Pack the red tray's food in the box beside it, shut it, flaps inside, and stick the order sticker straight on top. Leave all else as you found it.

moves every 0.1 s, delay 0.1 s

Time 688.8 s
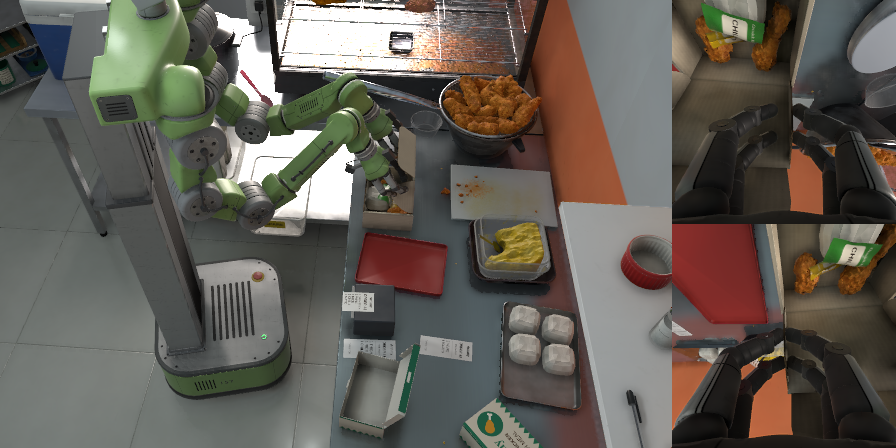C550 R535807536558581491516500599000t518495646i518508646m482510645r482496645e439792508 L539807577561579498502501600015t519516646i518485646m482485647r482516647e433793588

Rr500510495
hold
hold
Lr500496499
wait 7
Lr500496498
hold
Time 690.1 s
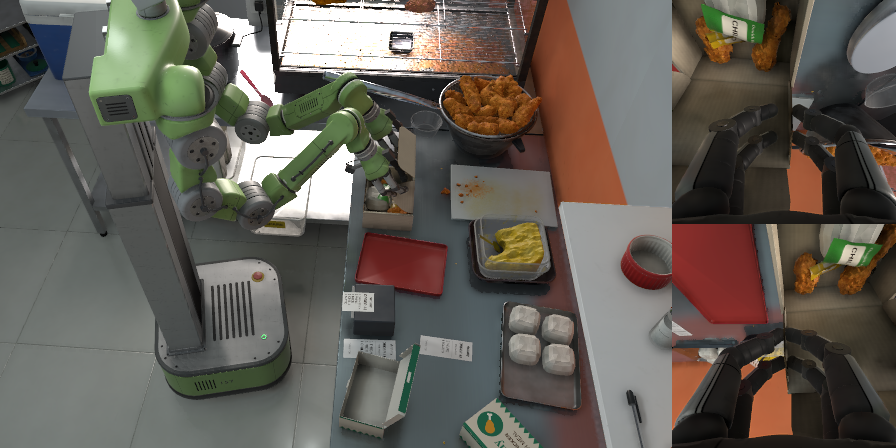C550 R535807536558581491516500599000t518495646i518508646m482510645r482496645e439792508 L539807577561579498502501600015t518516646i518485646m482485647r482515646e433793588

hold
hold
Lr500496499
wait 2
R498499501500500499500 L498500500500499499500
R494502503500502495500 L494502500496497495500
R489506505499503491500 L490505500493496490500
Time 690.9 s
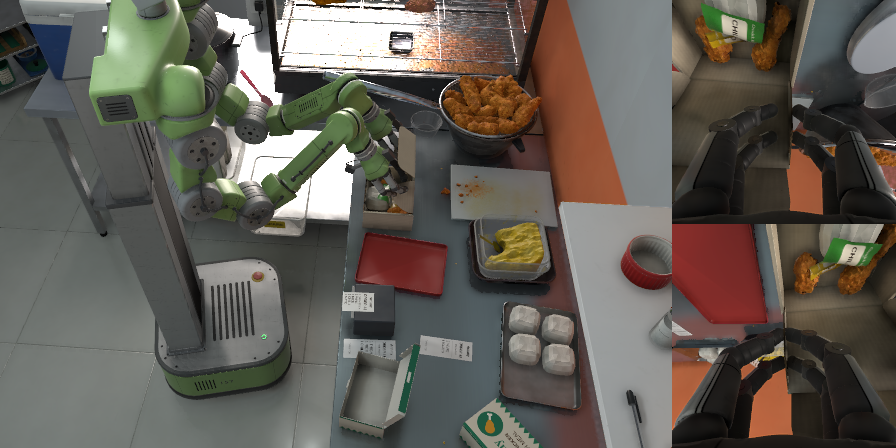C550 R534807536560579490517499598000t518495646i518508646m482510645r482496645e437793508 L539807577563577498501502600015t518516646i518485646m482485647r482515647e431794588

R485508505499502487500 L486507501494497486500r500495498
R484510503499500484500 L484508502497499483500r500496499
R484512501498498483500 L484510502501500482500
R485513500497497482500m500495498r500512494 L485511502504500482500
